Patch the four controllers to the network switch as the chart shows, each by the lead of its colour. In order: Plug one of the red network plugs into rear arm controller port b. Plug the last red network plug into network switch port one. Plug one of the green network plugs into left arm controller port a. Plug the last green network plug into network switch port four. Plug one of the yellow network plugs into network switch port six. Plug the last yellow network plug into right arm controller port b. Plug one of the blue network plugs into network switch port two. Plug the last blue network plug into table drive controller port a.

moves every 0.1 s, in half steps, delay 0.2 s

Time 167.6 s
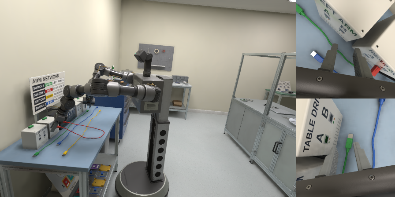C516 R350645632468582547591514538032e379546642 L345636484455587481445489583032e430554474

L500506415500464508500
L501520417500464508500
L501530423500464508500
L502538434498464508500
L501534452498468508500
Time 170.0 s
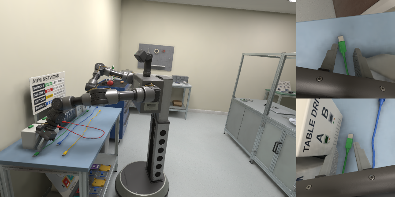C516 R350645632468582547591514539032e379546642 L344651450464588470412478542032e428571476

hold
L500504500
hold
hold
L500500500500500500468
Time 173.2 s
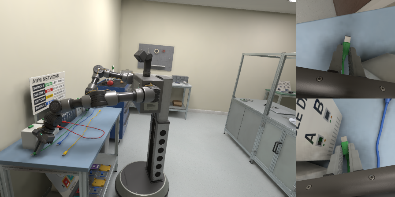C516 R348650633463578551588512545013e379549635 L345650450463589474416480550013e430568473

R501458423503462497500e517460463 L582448505498540493500
R499476408503462497500e517476449 L585464508496540493500
R499490404503460497500e516488446 L580478511495538494500e572460438
R499498402503460497500e515496448 L570488516495538494500e561468453
R499500402502460499500e515498448 L557490519495538494500
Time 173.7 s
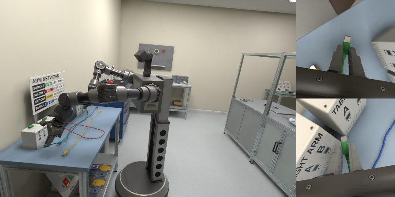C516 R349641614450578538568508573013e383541626 L364638452460590483436486576013e448555453

R501500402502462499500 L536496521493540494500
R501500402503462497500 L514498523493540494500
R501500402503462497500 L490504528495538496500
R499500402502460499500 L470506533494538498500
R501500402502460499500e508516471 L453510539492538498500
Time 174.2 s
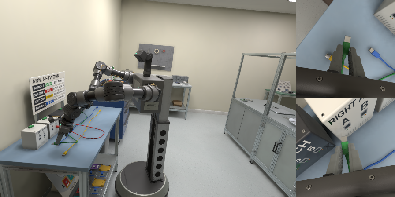C516 R349641589442578522540504592013e387541613 L371637458460591492465493593013e454551449

R503500405504460499500e505522476 L440510541492538498500
R501500417504464499500e503520484 L431512538494534500500
R502500430502466501500e498518491 L425512535494532500500
R501500452500476500500e496514499 L436510525496522501500
R500498471500488500500 L449508519498512501500
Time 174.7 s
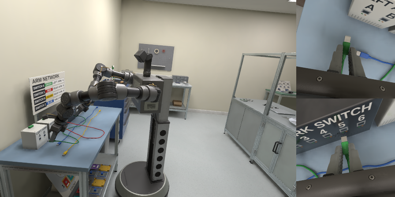C516 R350641565438578503505500600013e389545608 L354641468460592500499499600013e441554460

R501500488500494500500 L470504510
hold
hold
R500498500 L502498501500500500500
hold
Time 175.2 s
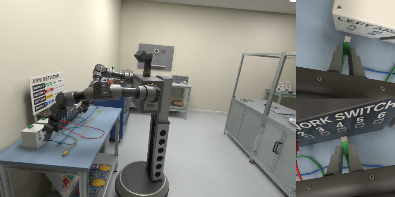C516 R350641562438578501501500600013e389546607 L349642469460591501502500600013e436556466

R498500499498502499500 L499496502504500499500
R494500500496502499500 L497494503511502497500
R490500499494500498500 L493492502513502498500
R490498499492500498500 L489496501509500498500
R490500499492500498500 L487498501
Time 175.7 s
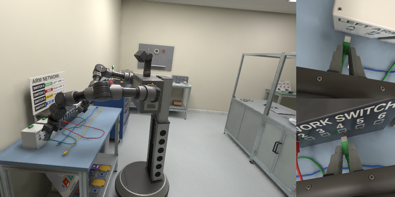C516 R349641562438579499502502600013e388546609 L348640470461592507503494600013e435557467

R485500500 L485500502
R483500501e490516512 L483500501
R483498501e490518514 L483500501
R481500501499500502500e492514512 L481500501499500502500
R475502501501500504500 L479500502
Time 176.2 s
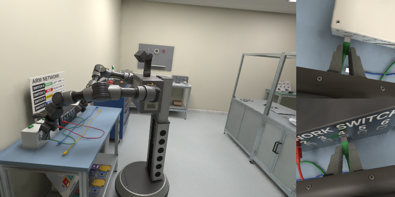C516 R346641562440580497502505600014e386548613 L344640470461592508502492600013e432558471

R473502500500500506500 L473502500501500504500
R468502501 L468502503
R466502503 L468502503
L472502504
R483500501499502504500 L484500504
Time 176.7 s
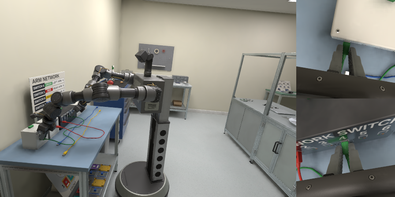C516 R343641562439579497502505600013e385550613 L342640470462592508502492600014e428561476

R496500501499502502500 L497500503499502502500
R502500501 L503500503
R504500501 L503500503
R501500502500500500500
R502500501 L503500503
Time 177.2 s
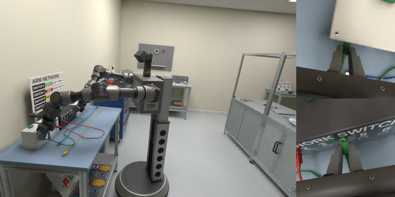C516 R343641562439579497502506600013e385549613 L342640470461592508502493600013e430559473

hold
hold
L502498501500500500500
hold
L502498501
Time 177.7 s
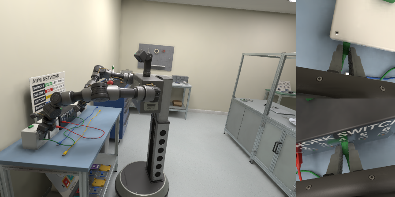C516 R343641562439579497502505600013e385549613 L342640470460592508503493600013e430559473

hold
L502498501
hold
hold
hold
R502500501500500500511 L502498501500500500511
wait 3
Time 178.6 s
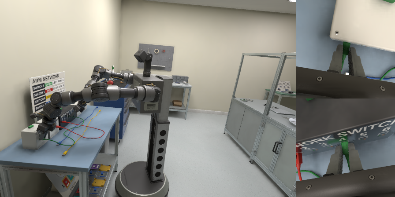C516 R343641562439579497502505600019e385550613 L342640470461592508503493600023e430559473

hold
R504490499501504498500 L506490500500496500500
R515474500501508498500 L515474500501492498500
R522464504499516498500 L521464500500482500500
R525466514499528496500 L524466497499470502500
R521478527502536494500e515482477 L523478494498464501500
